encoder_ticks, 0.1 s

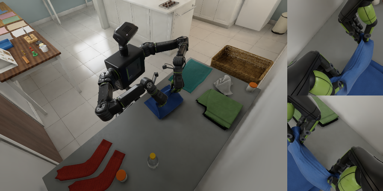R joints 100 45 -81 118 -98 79 -113, 433 -93 993, -18 15 -97, 97 21 -14, 1, tips 17 32 123, 21 48 125, 4 48 126, -12 47 122, -27 49 109. L joints 104 38 -88 107 95 -66 38, 445 39 994, -21 -8 -97, -78 61 12, 3, tips 18 -31 124, 21 -51 126, 3 -48 126, -13 -47 122, -27 -48 109. Torso joints 334. Base. Camera 766 -606 1822, -44 45 -78, 77 63 -6
3185,2562,1130,3392,938,2952,757,1,17,32,123,21,48,125,4,48,126,-12,47,122,-27,49,109,3235,2475,1043,3265,3128,1296,2483,3,18,-31,124,21,-51,126,3,-48,126,-13,-47,122,-27,-48,109,334,0,0,2048

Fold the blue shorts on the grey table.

3179,2571,1131,3445,948,2964,802,0,20,68,105,18,25,113,5,36,119,-12,47,122,-27,49,109,3230,2496,1040,3321,3129,1286,2525,0,21,-71,104,18,-26,113,6,-35,119,-13,-47,122,-27,-48,109,333,0,0,2048
